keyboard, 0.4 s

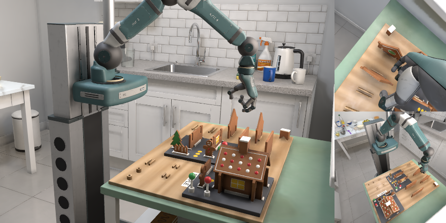R 289 344 1324, -48 80 35, 65 60 -47, 37, tips 15 11 113, 15 83 114, 6 43 74. Base. Camera 489, 1 28 96, 100 -2 0

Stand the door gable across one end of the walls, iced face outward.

> d6 r2 w12
